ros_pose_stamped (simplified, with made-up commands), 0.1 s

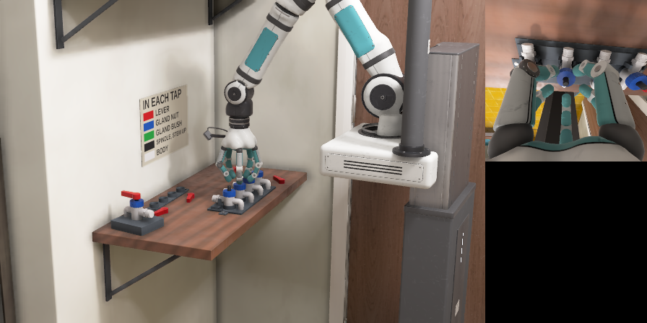R 481 41 80, 0 -1 -100, -70 -72 0, 48, tips 0 -32 146, 30 -10 147, 19 26 147, -18 26 147, -30 -10 147. Base. Camera -485 1873 666, 45 -86 -25, -89 -46 0
pose: {position: {x: 0.4805, y: 0.0413, z: 0.0801}, orientation: {x: 0.927, y: -0.376, z: 0.003, w: 0.003}}
gripper: {position: 0.0479}
thumb: {thumb_x: 0.0000, thumb_y: -0.0317, thumb_z: 0.1463}
index: {index_x: 0.0301, index_y: -0.0102, index_z: 0.1467}
middle: {middle_x: 0.0195, middle_y: 0.0257, middle_z: 0.1465}
ring: {ring_x: -0.0184, ring_y: 0.0261, ring_z: 0.1466}
little: {little_x: -0.0299, little_y: -0.0096, little_z: 0.1467}
base: {forward: 0.0000, left: 0.0000, turn_left: 0.000}

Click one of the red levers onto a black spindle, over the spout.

pose: {position: {x: 0.4800, y: 0.0420, z: 0.0839}, orientation: {x: 0.927, y: -0.376, z: 0.003, w: 0.004}}
gripper: {position: 0.0468}
thumb: {thumb_x: 0.0000, thumb_y: -0.0318, thumb_z: 0.1461}
index: {index_x: 0.0299, index_y: -0.0098, index_z: 0.1469}
middle: {middle_x: 0.0185, middle_y: 0.0246, middle_z: 0.1465}
ring: {ring_x: -0.0182, ring_y: 0.0256, ring_z: 0.1464}
little: {little_x: -0.0300, little_y: -0.0099, little_z: 0.1468}
